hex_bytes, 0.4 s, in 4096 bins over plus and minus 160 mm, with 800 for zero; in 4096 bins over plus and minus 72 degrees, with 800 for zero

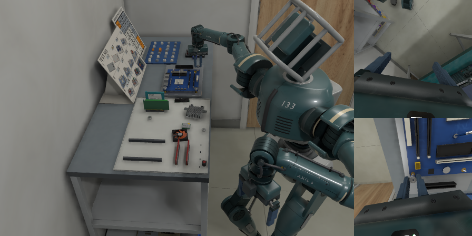R 81 995 1772, 0 100 0, -100 0 -5, 19. L 190 802 612, 0 100 0, 49 0 -87, 110. Base. Camera 1916, -3 62 79, 100 4 0

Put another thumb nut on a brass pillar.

7FC7F9818800800800FFF800800800800800800000800800800
